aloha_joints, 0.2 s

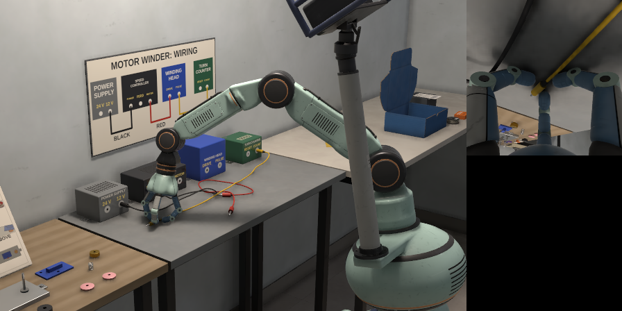R joints -31 39 74 9 49 -155, 501 374 803, 2 26 -97, -100 0 -2, 27, tips 0 -22 132, 18 11 131, -19 11 133. Torso joints 141. Base. Camera -852 1686 1616, 60 -74 -31, -78 -63 0
[-0.544, 0.682, 1.297, 0.149, 0.847, -2.712, 0.19, 0.000, -0.022, 0.132, 0.018, 0.011, 0.131, -0.019, 0.011, 0.133, 0.141, 0.000, 0.000, 0.000]

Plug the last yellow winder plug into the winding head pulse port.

[-0.544, 0.687, 1.298, 0.153, 0.840, -2.716, 0.15, 0.000, -0.017, 0.132, 0.017, 0.009, 0.133, -0.014, 0.008, 0.132, 0.141, 0.000, 0.000, 0.000]
